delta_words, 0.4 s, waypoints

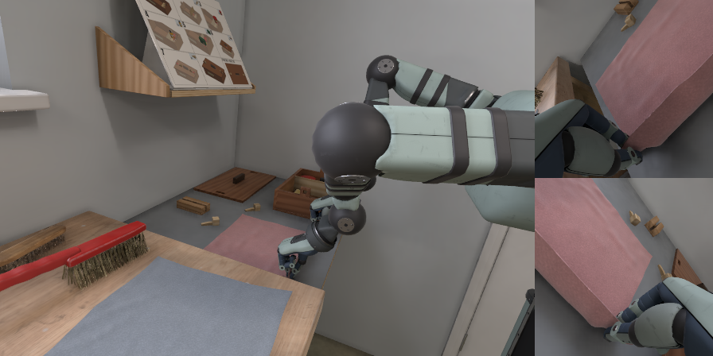R 194 422 817, 1 100 1, -92 0 39, 0, tips 13 35 106, 15 44 106, 5 37 53, -8 36 47. L 95 421 583, 0 100 1, 92 0 -39, 0, tips 11 -35 105, 14 -43 105, 5 -38 53, -8 -36 47. Base. Camera 1259, 3 32 95, 99 -10 0

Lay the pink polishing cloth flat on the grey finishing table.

R right 7 down 19 near 3 open 1t502521492i502483493m500500500r500500500 L right 6 down 20 near 3t502484494i503515494m500500500r500501500 B500500500
